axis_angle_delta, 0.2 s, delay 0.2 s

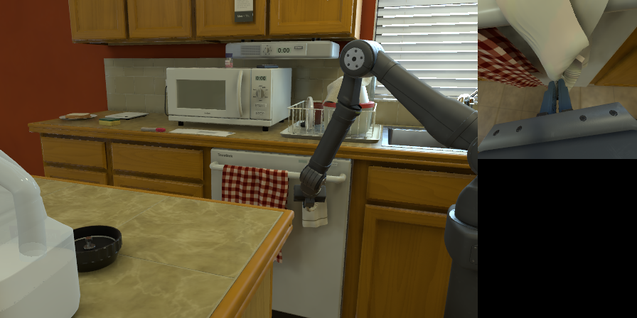R 528 -336 704, 19 -68 -71, -96 -27 0, 7. Camera 285 1037 1223, 34 -91 -24, -93 -35 0

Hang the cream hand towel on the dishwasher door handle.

position: 0.0 0.5 0.0; rotation: 0.13 -0.01 0.99 0.1; gripper: 6.3
